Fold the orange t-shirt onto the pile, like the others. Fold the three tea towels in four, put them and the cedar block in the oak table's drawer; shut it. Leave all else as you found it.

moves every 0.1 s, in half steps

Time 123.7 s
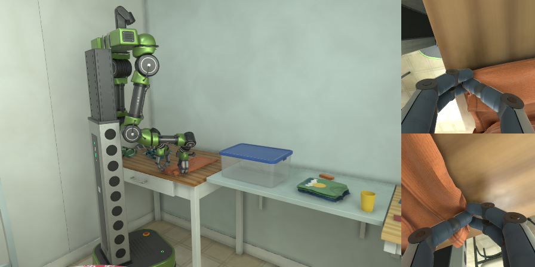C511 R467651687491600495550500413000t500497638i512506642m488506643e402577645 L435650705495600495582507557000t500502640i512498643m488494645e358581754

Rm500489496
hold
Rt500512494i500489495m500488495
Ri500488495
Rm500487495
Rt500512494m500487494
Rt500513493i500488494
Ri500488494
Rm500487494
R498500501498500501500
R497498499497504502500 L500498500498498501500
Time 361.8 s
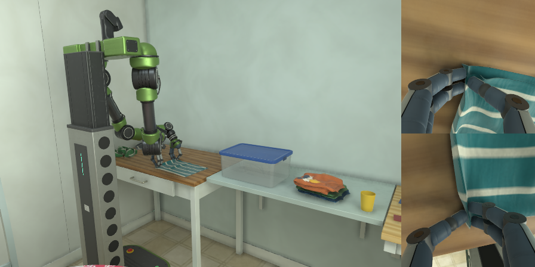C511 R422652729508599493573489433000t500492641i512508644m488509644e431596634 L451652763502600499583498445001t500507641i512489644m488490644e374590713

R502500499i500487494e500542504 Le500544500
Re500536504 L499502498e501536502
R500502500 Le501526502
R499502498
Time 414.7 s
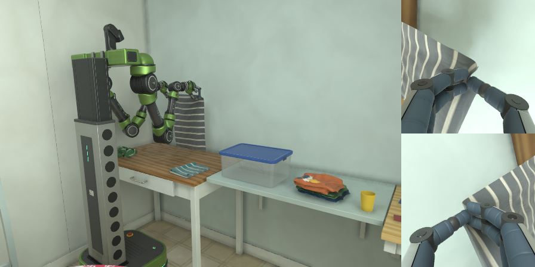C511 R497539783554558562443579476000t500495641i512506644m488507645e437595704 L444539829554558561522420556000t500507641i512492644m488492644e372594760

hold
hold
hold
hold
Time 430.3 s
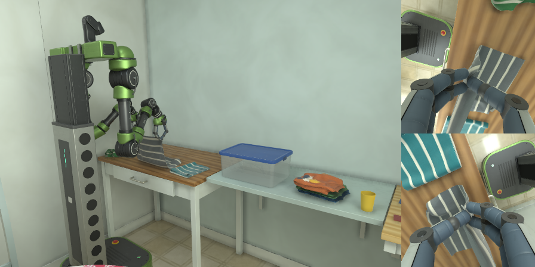C511 R434599712501600502416502445000t500495641i512506644m488506645e397597638 L382599758502600502549497587000t500507641i512492644m488492644e311597712

R543432549515500486500 L544432550516500488500
R543430549515500486500 L543432549516500488500
R543432549515500486500 L541432550515500486500
R543430549515500486500 L541430550515500486500
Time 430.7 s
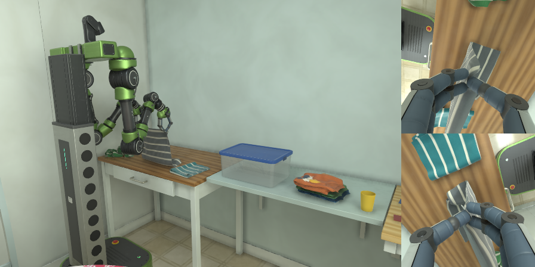C511 R442588721509599511417513446000t500495641i512506644m488506645e401597650 L389588767509599511548486587000t500507641i512492644m488492644e323597718

R541430550515500486500 L541430550515500486500
R541428550517500485500 L543428549517500485500
R541428550520500483500 L543428549520500483500
R543426549522500482500 L542424547521500480500
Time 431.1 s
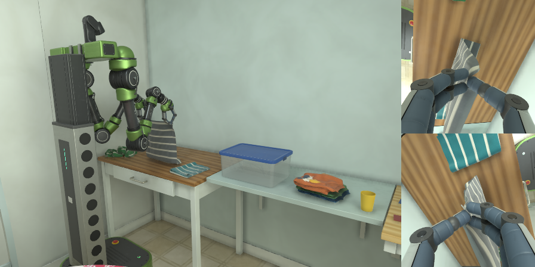C511 R450576730517597520418525448000t500495641i512506644m488507645e406595661 L397576776517597519547475585000t500507641i512492644m488492644e333595724

R542424547523500479500 L540422548523500479500
R542422547523500479500 L540422548523500479500
R542424547523500479500 L540426548524500481500
R540430548524500481500 L540430548524500481500
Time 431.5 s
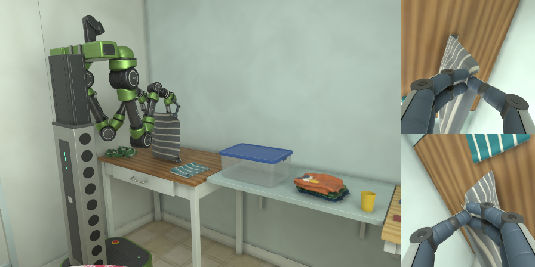C511 R457564738527591531422540452000t500495641i512506644m488507645e410592669 L404564784528591531543459581000t500507641i512492644m488492644e341592729

R539434546522500482500 L539434546522500482500
R537438543520500483500 L537438543519500482500
R536440541517500485500 L536440541517500485500
R535444539515500486500 L535444539515500486500
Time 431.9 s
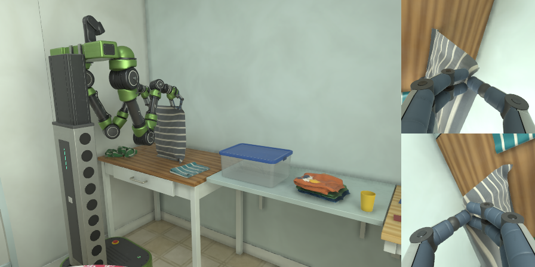C511 R464553746535584541426552457000t500495641i512506644m488507645e413590675 L411553792536584541538447575000t500507641i512492644m488492644e347590733

R534444541515500486500 L534444541515500486500
R533450539515500486500 L533450539515500486500
R532454537515500486500 L532454537515500486500
R529462534515500486500 L529462534515500486500
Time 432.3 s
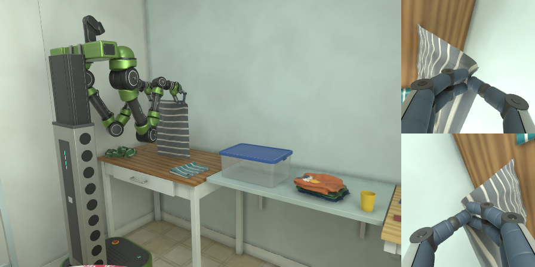C511 R470545753541578548431561461000t500495641i512506644m488507645e416587681 L417545799542577548534438571000t500507641i512492644m488493644e351587737

R528468532514500489500 L528468532513498487500
R527478530513500490500 L526478531511498491500
R527484530509500492500 L526484531509500492500
R526488529506500494500 L526488531
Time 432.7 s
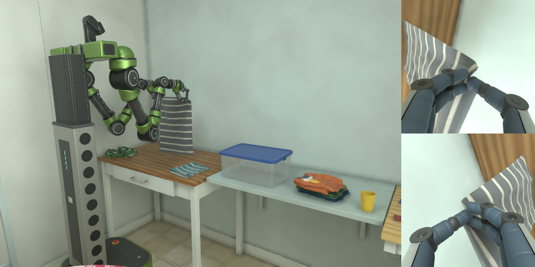C511 R475540759546572553434567466000t500495641i512506644m488507645e418586682 L422540805546572553530432567000t500507641i512492644m488493644e353586739

R525490530504500495500 L526490529506500494500
R524492528505500497500 L524492528505500497500
R523492526507500496500 L522494524507500496500
R521494523507500496500 L521494523
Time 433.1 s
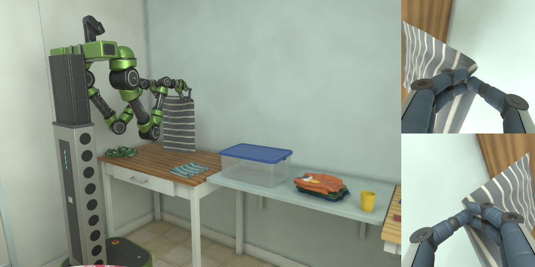C511 R479539764547569555436569468000t500496641i512506644m488507645e420584684 L426539810547569555529429565000t500507641i512492644m488493644e355584741

R520496521 L520496521504500495500
R513498513502500496500
L505498509502500496500
hold
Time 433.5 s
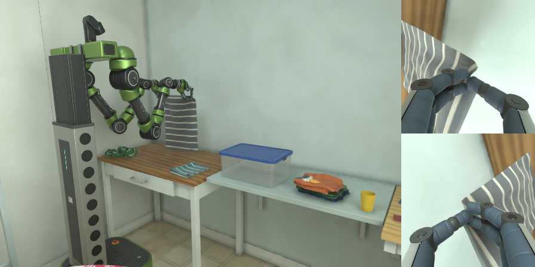C511 R482539767548567556437571469000t500496641i512506644m488507645e421584685 L429539813549567556527428563000t500507641i512492644m488493644e355584742

R497498499502500499500
hold
hold
hold
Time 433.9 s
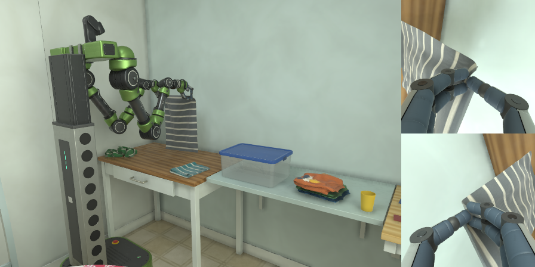C511 R482539767549567556437572469000t500496641i512506644m488507645e420584685 L429539813549567556527427563000t500507641i512492644m488493644e355584741

hold
hold
hold
L498498497
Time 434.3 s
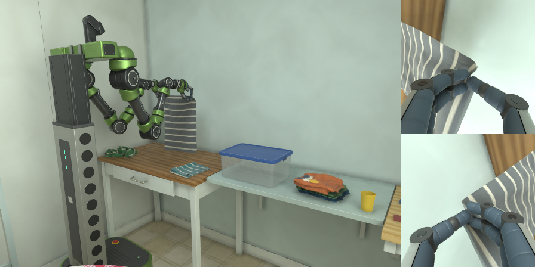C511 R482539767549567556437572469000t500496641i512506644m488507645e420584685 L429539813549567556527427563000t500507641i512492644m488493644e355584741

hold
hold
hold
hold
